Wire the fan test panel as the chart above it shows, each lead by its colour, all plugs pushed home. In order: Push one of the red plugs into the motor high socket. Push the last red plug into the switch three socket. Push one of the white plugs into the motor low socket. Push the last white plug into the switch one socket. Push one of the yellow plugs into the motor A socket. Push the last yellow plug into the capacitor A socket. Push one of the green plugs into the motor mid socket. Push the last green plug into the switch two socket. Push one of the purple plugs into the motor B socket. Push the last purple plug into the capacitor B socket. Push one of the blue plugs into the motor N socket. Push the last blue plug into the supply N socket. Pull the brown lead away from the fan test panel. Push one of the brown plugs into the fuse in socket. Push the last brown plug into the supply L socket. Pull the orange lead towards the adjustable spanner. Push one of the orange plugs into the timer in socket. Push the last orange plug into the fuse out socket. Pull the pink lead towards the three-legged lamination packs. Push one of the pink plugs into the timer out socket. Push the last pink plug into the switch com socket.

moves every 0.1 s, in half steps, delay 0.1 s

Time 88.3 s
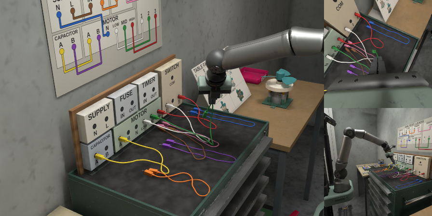C525 R544652581501585553600500498002e617577504

R554522522500530500500
R549526517500530500500
R546532514500528500500
R541538512500526500500
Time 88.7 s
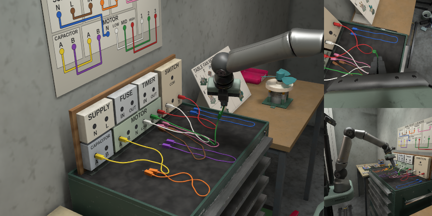C525 R555657585514585551597500474002e617578505

R538540507500526500500
R529540502499522498500
R514540492499514498500
R500540480
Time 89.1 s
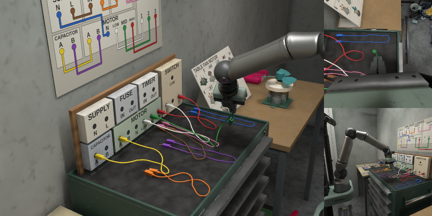C525 R564666587523585548590500456002e615579508

R489538472
R485540472
R484542474e491508513
R487542477
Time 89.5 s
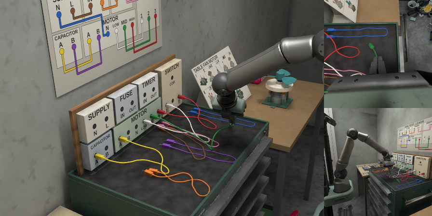C525 R562675582525585547589499454002e612580510

R492542482
R491540484
R493536490
R498530495
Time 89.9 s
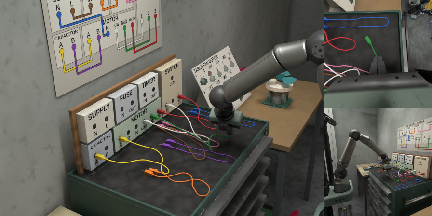C525 R560684578525585547589499454002e609582513

R498518496
hold
hold
R500500500
